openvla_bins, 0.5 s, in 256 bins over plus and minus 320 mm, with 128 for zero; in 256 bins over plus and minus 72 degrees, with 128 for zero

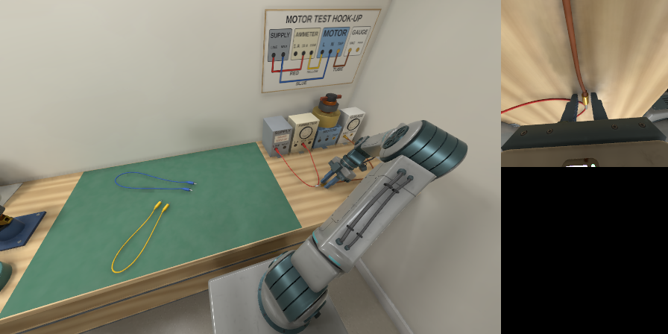R 349 76 776, -49 69 54, 18 68 -71, 24. Base. Camera 609, 0 -72 -69

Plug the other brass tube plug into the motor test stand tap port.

128 128 128 128 128 128 0 128 128 128
